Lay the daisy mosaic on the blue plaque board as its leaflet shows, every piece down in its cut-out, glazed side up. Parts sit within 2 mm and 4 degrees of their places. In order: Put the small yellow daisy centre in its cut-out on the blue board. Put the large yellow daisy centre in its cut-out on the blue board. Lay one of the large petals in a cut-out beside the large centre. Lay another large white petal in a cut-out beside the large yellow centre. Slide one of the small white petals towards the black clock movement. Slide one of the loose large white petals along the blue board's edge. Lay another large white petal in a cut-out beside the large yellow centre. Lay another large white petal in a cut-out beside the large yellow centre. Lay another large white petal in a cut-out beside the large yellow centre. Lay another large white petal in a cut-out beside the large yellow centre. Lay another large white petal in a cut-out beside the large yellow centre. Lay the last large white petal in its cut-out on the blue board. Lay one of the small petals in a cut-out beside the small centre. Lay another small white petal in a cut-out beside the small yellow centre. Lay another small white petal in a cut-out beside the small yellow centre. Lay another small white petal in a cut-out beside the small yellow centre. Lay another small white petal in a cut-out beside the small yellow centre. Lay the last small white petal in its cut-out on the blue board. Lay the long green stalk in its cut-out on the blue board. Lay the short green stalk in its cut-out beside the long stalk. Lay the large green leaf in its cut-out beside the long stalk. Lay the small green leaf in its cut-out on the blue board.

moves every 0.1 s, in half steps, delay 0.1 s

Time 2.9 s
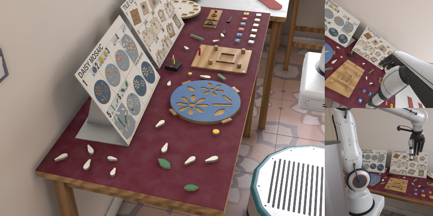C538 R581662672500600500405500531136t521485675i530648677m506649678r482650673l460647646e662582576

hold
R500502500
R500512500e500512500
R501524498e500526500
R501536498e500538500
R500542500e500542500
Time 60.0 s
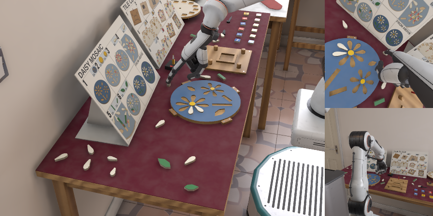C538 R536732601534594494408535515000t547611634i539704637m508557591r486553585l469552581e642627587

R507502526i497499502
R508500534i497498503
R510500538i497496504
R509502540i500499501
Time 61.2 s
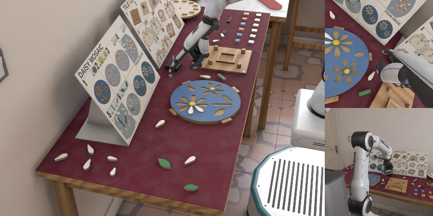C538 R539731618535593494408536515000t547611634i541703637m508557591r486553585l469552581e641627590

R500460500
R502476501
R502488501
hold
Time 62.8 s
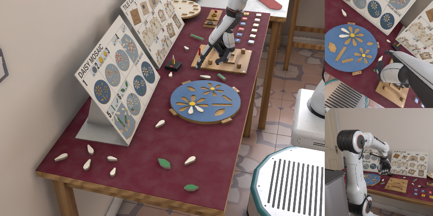C538 R566721609544589487414545524000t547611634i538704638m508557591r486553585l469552581e662625582

R529508488
R513510495
R506508499499502497500
hold
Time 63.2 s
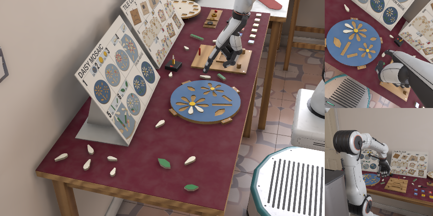C538 R572723607546588486416548525000t547611634i538703638m508557591r486553585l469552581e667626581

hold
hold
hold
R502508501
R502516501
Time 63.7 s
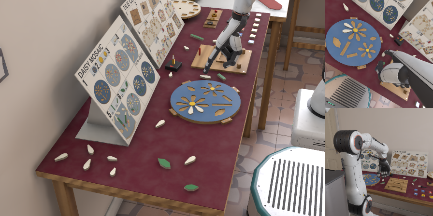C538 R572723607546587485417549526000t547611634i538704638m508557591r486553585l469552581e666626581

R502518501
R500516500
R500512500
R500508500i500500499
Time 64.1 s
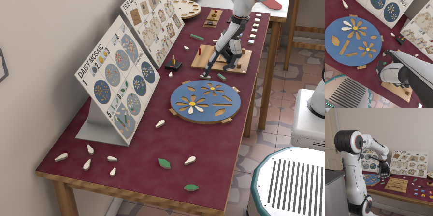C538 R572727607547587485417549526000t547611634i538704638m508557591r486553585l469552581e665626581

hold
R497504501
R487502501i500501499
R479502503i500502499
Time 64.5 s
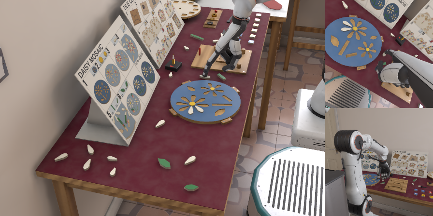C538 R571728607545588486416548526000t547611634i538703637m508557591r486553585l469552581e665626581

R469502503i500499502
R462502503i501499502
R457502503i501498502
R455502503
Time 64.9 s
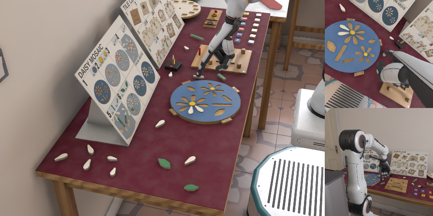C538 R564727608545588486416548526000t547611634i538703639m508557591r486553585l469552581e659625583

R455504503i502501498
R460504502i502502496
R466502501i502503495
R470500502i501504495
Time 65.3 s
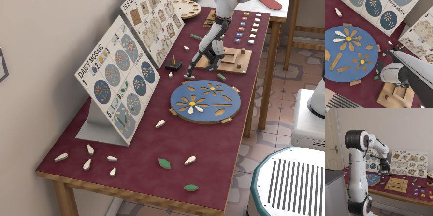C538 R555727608546588486416548526000t547611634i539703637m508557591r486553585l469552581e651626586

R483492500i499502498
R494482501i497497505
R502466501i497496506
R502454501i499498503
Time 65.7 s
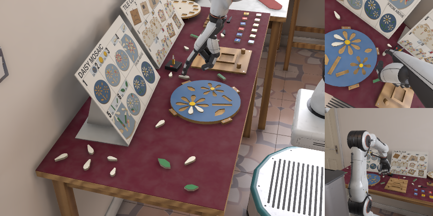C538 R551725608547587485417549526000t547611634i538704637m508557591r486553585l469552581e647626587

R502460501
R502474501i501501499
hold
R500496500
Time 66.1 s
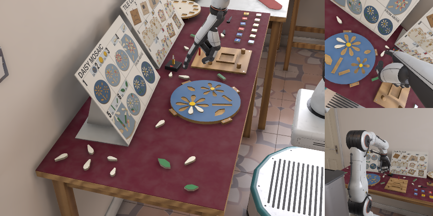C538 R551718608546588486416548526000t547611634i538704638m508557591r486553585l469552581e649626587

hold
hold
hold
Rt500498503i499498502
Rt499478522i494486515m500500502r500500501
